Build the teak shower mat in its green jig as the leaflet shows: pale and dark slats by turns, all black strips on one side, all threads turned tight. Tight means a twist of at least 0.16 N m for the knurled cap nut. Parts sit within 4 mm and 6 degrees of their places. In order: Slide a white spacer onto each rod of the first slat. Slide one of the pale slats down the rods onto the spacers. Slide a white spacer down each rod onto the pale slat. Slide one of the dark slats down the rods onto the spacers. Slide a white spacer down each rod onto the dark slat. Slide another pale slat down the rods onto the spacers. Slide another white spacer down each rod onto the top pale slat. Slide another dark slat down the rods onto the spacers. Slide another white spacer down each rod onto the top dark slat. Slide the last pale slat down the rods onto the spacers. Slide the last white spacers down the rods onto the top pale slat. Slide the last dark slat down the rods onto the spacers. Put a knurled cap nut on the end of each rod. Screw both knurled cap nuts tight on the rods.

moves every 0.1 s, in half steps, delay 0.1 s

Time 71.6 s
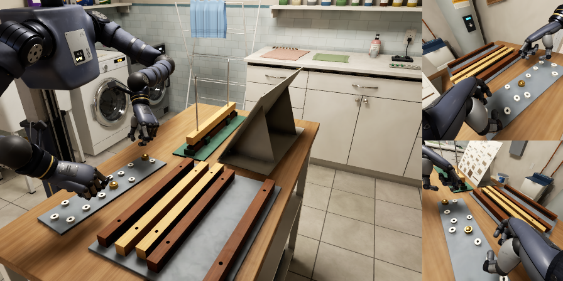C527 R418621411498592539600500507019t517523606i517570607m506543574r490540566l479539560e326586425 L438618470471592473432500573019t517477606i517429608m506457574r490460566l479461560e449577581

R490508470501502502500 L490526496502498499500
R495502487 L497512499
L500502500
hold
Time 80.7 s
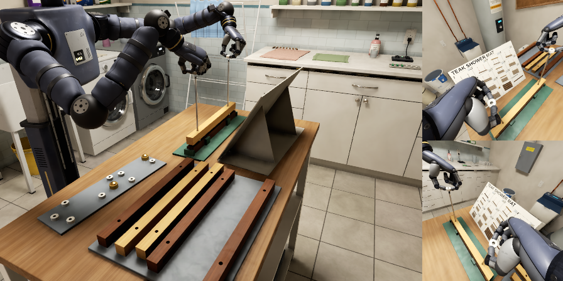C527 R489565501498592539600500506006t518531607i518561608m506544565r490542558l479541553e420573438 L520565562471592474431500572006t518469607i518439609m506455563r490458556l478458551e452544630

hold
R500500500
L498500501t499494497r500499499
hold
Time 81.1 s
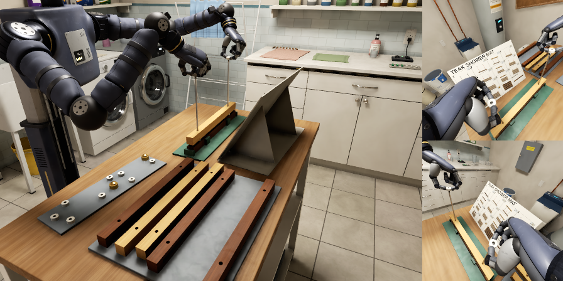C527 R489566500498592539600500506006t518531607i518561608m506544565r490542558l479541553e420573438 L520566562471592473431500573006t518469607i518439609m506455563r490458556l478458551e452544630

R500502500
R500508500 L500508500
R498518501 L500518500
R500536500 L500536500e492512507
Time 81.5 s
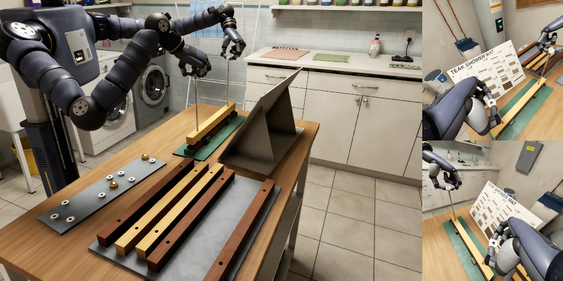C527 R489567500498592539600500506006t518531607i518561608m506544565r490542558l479541553e419574438 L520567562471592473431500573006t518469607i518439609m506455563r490457556l478458551e452545630

R500554500 L500554500e492518507
R500566500 L500566500
R500572500 L500572500
R500576500 L500576500
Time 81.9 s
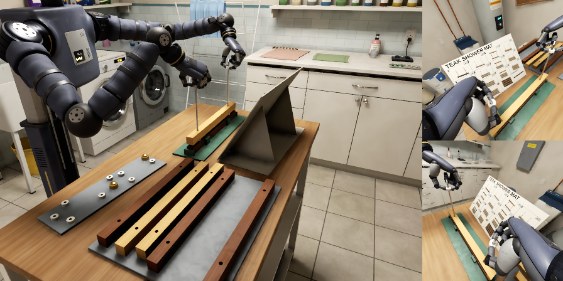C527 R489580500498592539600500506006t518531607i518561608m506544565r490542558l479541553e413581437 L520580562471592473431499573006t518469607i518439609m506455563r490457556l478458551e450550631

R499576498 L499576498
R497574499 L500574500
R500574500 L498574501
R500576500 L498574501
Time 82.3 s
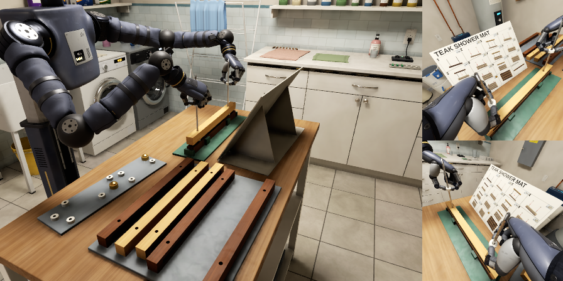C527 R489597500498592539600500506006t518531607i518561608m506544565r490542558l479541553e406588437 L520597562471592473431499573006t518469607i518439609m506455563r490457556l478458551e449558630

R498574501 L500574500e494526492
R500568500 L499568498e496522491
R500558500 L500560500
R498542501 L500544500
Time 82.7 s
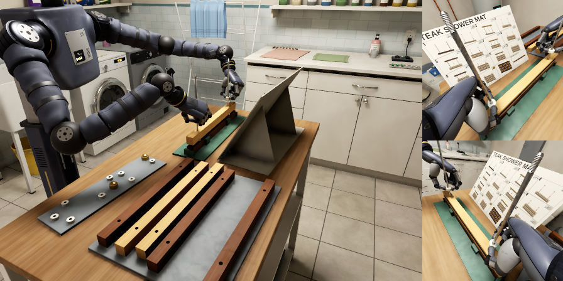C527 R489612500498592539600500506006t518531607i518561608m506544565r490542558l479541553e401593439 L520612562471592473431500573006t518469607i518439609m506455563r490457556l478458551e448564627

R498526501 L500524500
R500510500 L500510500
hold
R500500500
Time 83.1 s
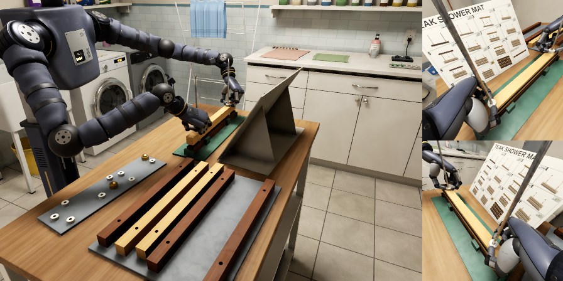C527 R489617500498592539600500506006t518531607i518561608m506544565r490542558l479541553e399594439 L520617562471592473431500572006t518469607i518439609m506455563r490457556l478458551e448565626

hold
Rt500501499i501496498 Lt499495497i501507496
Ri500499500 Lt500498499i501503499
Rt500499500i500501500 Lt500501500i500499500
Rt500497500i500502500 Lt500503500i500498500
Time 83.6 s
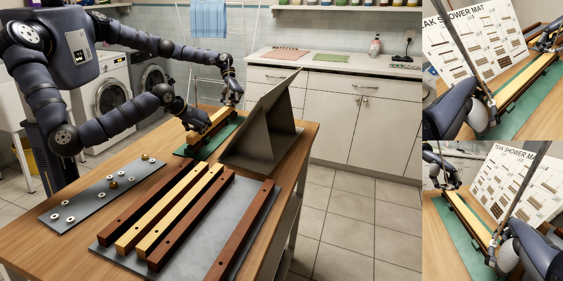C527 R489617500498592539600500506007t518531606i518562609m506544565r490542558l479541553e399594439 L520617562471592473431500572007t518469607i518439609m506455563r490457556l478458551e448565626

Rt500496500i500503499 Lt500504502i499497500
Rt500495502i500504500 Lt500505501i500496500
Rt499494500i499508500m500499504r500498503l500499502 Lt499508499i499490499m500501505r500502504l500501504
Ri499506500m500500506r500498504 Lt499509499m500502507r500501504l500501503
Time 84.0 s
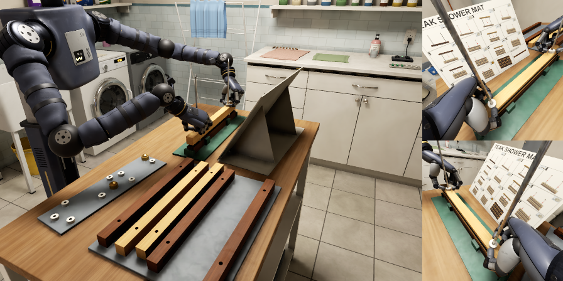C527 R489617500498592539600500506015t518526607i518567608m506544566r490542559l479541553e399594439 L520617562471592473431499572015t518475607i518433608m506456564r490458557l478459552e448565626

Rm500500506r500499502l501497503 Li499496499m500501509r500502507l501502506
Rm500500505r500500502l501498503 Lt500499500m500500506l500501503
Rr500500502 Lt500497500i500501500m500499504r500500504l500500503
Rl500500502 Lr500500502l500500502
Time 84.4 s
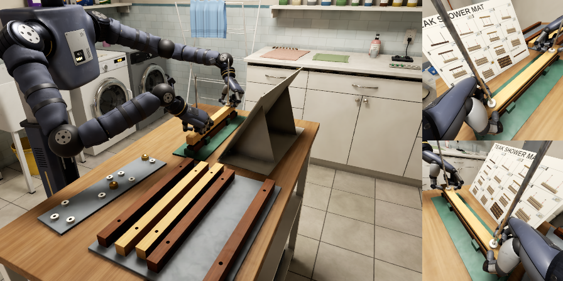C527 R489617500498592539600500506019t517523606i517571608m506544573r490540562l479538557e399594439 L520617562471592473431499572020t517478607i517429607m506457573r490459563l478460557e448566626

R499498498m500500501r500500502 Lr500500502
R500492494r500500502l500500501 L504492505m500500501
R501484487r500500502l500501501 L508484510r500500501l501500501
R501472476r500500502 L518470517r500500501
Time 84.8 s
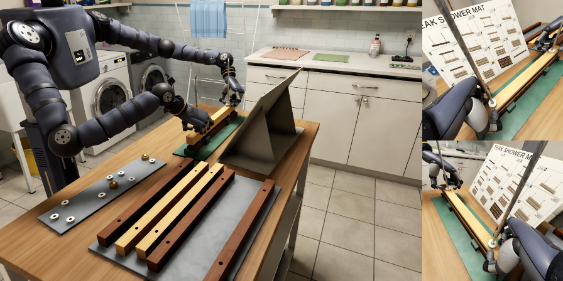C527 R489616499498592539600500506019t517523606i517571608m506544574r490540565l478538558e399594438 L521616563471592473431500572019t517477606i517429607m506456574r490459565l478461559e448565626

R502462467l500501501 L524462522
R503460464 L525460524
R502464469 L522464521
R502474478 L517474515
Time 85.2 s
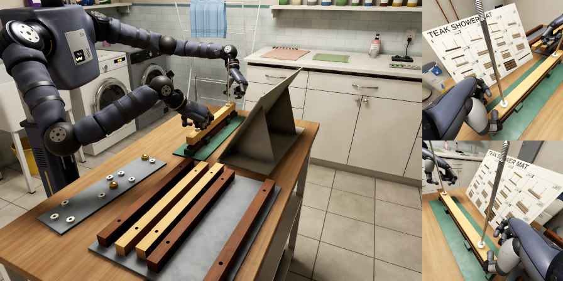C527 R490608492498592539600500506019t517523606i517571608m506544574r490540566l478539559e400590434 L526607568471592473431500572019t517477606i517429607m506456574r490459566l479461559e451560625

R501484487 L510484509
R500494494
R499498498 L501498502
hold
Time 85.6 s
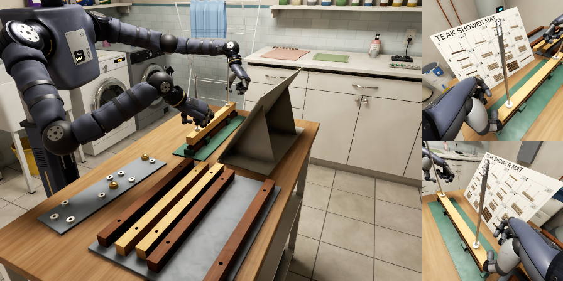C527 R490605490498592539600500506019t517523606i517571608m506544574r490540566l478539559e400589432 L528605569471592473431500572019t517477606i517429607m506456574r490459566l479461559e451559624

hold
Rt500500501i500501502m500500501
Rt501495508i500508510m499501511
Rt502483516i501521516m499514534
Rt500472515i504528513m499537546
Rt499472508i506524505m501557537
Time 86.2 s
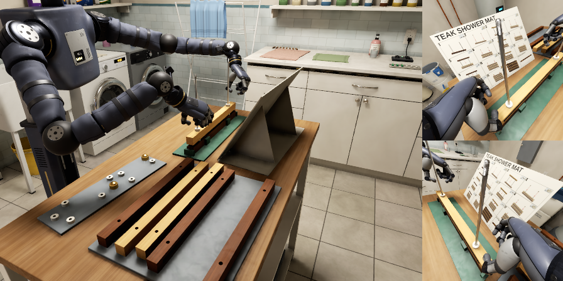C527 R490605490498592539600500506053t519506622i518593625m505557609r490540566l478539559e400589432 L528605569471592473431500572019t517477606i517429607m506456574r490459566l479461559e451559624

Rt497483501i503510500m501542516
Ri503504499m501526502
Rt498497499m501511499
hold
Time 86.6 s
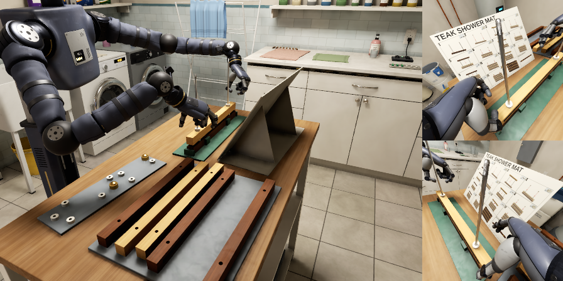C527 R490605490498592539600500506096t516489623i523605624m506603625r490540566l478539559e400589432 L528605569471592473431500572019t517477606i517429607m506456574r490459566l479461559e451559624

Rm500503500
hold
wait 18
R501494491500490500500t500513502i500488501m500492500 L495494504497500499500
R503486481497478499500t500517502i500484501m500488500 L489488509497498499500
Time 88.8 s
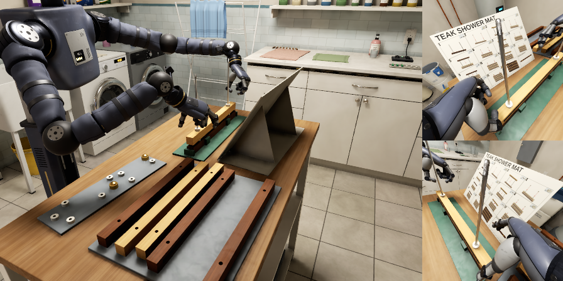C527 R490605489497592539600500509096t515490624i523602625m506604625r490540566l478539559e400588432 L527605569472592473431500573019t517477606i517429607m506456574r490459566l479461559e451559625

R503474466495460498500t500515501i500486501m500488500 L480478519495494498500
R505464455494444496500t500510500i500488500m500488500 L470468527492492497500
R506456446493432494500t500510500i500488500m500488500 L461458531491492495500e458490571
R504454440493426494500t500513500i500489500m500488500 L455450532491492495500
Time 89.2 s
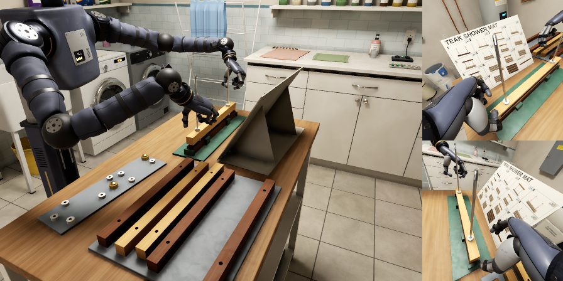C527 R490598479485594531588499547062t515508625i523583625m506588625r490540566l478539559e406579428 L521598574476591467427506569019t517477606i517429607m506456574r490459566l479461559e444559637

R498460438493424492500t500511500i500489500m500488500 L451448529492494497500
R489472437493422492500t500509500i500495500m500488500 L450448525493494499500
R478486436494422492500t500502500i500495500m500495500 L450446520493496499500
R466498434494424492500t500503500m500495500 L451446518495496498500
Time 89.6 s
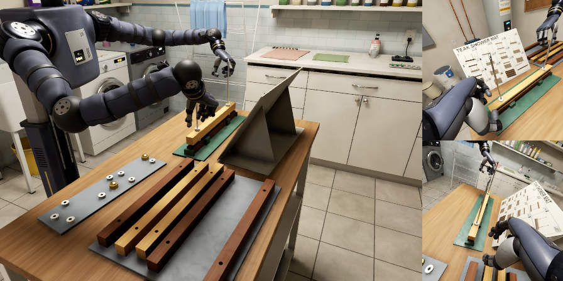C527 R488592465477596515547498588039t515520625i523573626m506574625r490540566l478539559e415568428 L511586580480590461424511565019t517477606i517429607m506456574r490459566l479461559e433555651

R452514431496424491500t500503499m500498499 L450446514497496497500
R443528428498424490500t501512497i500494498m500493498r500500498l501500498e494474479 L448444515495498498500
R434540428497426488500t500501500i501500500m500499500r500499500l501500500e480470461 L448446515496498500500
R432546429499428487500r500500501e472472458 L448446515496498500500
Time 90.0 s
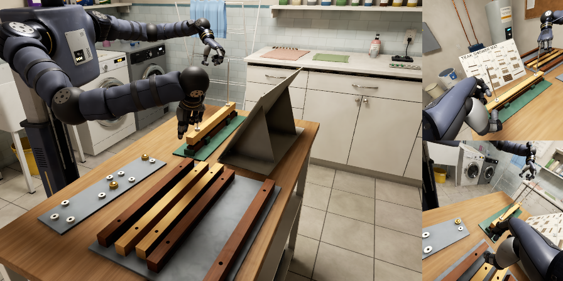C527 R476597449482598500491498600026t515527623i524568625m506569624r490540565l479539558e414562424 L499574583483589458423515562019t517477606i517429607m506456574r490459566l479461559e423549660

R439548430502426488500i500503501r500500501e475468465 L449448517495496498500
R447546429504424490500e484462472 L448452521494492496500
R457544433506426489500e488460477 L450458525492490497500
R466540438508430488500e493464483 L452468526491488495500
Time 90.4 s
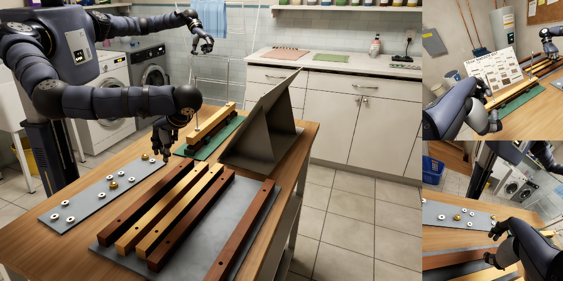C527 R464607433492600496439498579033t515522625i524571626m506571625r490540566l479539559e409554417 L488564588488588453420519557019t517477606i517429607m506456574r490459566l479461559e410541668

R477532444507440491500e497478493 L460478523491488495500
R486526456506450493500e500496500 L469488519493490494500
R493518473504466494500 L482494514494492496500
R498510486503480497500 L491496510
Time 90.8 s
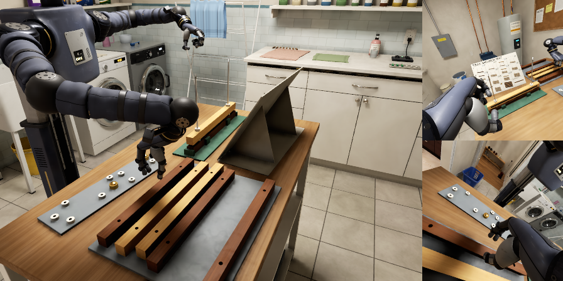C527 R461613424500600499414500551034t515522625i524571626m506571625r490540566l479539559e409552416 L481560592496585448417526549019t517477606i517429607m506456574r490459566l479461559e397533672

R499504492502490499500 L495500504498498501500
hold
R500500500 L500500500
hold
hold
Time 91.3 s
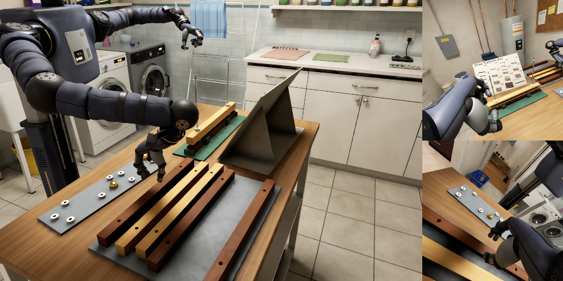C527 R460614423500600500412500547034t515522625i524571626m506571625r490540566l479539559e409552416 L481560592497585447416526548019t517477606i517429607m506456574r490459566l479461559e396532672

hold
R500512500
R500524500
R500536500
R500544500
